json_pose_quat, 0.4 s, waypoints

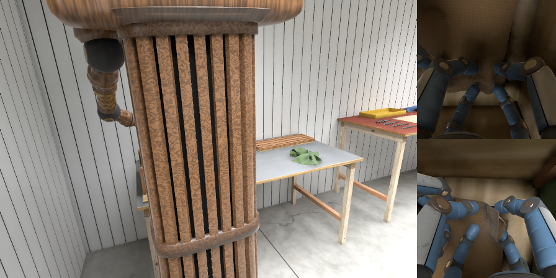R 554 -8 50, 23 -50 -84, -67 54 -51, 44, tips 0 -31 179, 32 0 179, 0 32 179, -32 0 179. L 668 -7 42, 0 0 -100, 73 69 0, 44, tips 0 32 179, 32 0 179, 0 -32 179, -31 0 179. Base. Camera -793 174 683, 91 -28 -30, -31 -95 -7
{"right": {"position": [0.554, -0.008, 0.050], "rotation": [0.008, -0.384, 0.878, -0.285], "gripper": 0.044, "thumb": [0.000, -0.031, 0.179], "index": [0.032, 0.000, 0.179], "middle": [0.000, 0.032, 0.179], "ring": [-0.032, 0.000, 0.179]}, "left": {"position": [0.668, -0.007, 0.042], "rotation": [0.001, -0.395, -0.919, 0.000], "gripper": 0.044, "thumb": [0.000, 0.032, 0.179], "index": [0.032, 0.000, 0.179], "middle": [0.000, -0.032, 0.179], "ring": [-0.031, 0.000, 0.179]}, "base": [0.000, 0.000, 0.000]}

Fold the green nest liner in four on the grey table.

{"right": {"position": [0.547, 0.009, 0.143], "rotation": [0.029, -0.384, 0.892, -0.236], "gripper": 0.043, "thumb": [0.000, -0.033, 0.179], "index": [0.033, 0.000, 0.179], "middle": [0.000, 0.033, 0.179], "ring": [-0.033, 0.000, 0.179]}, "left": {"position": [0.669, -0.001, 0.138], "rotation": [0.000, -0.395, -0.919, 0.000], "gripper": 0.043, "thumb": [0.000, 0.033, 0.179], "index": [0.033, 0.000, 0.179], "middle": [0.000, -0.033, 0.179], "ring": [-0.033, 0.000, 0.179]}}
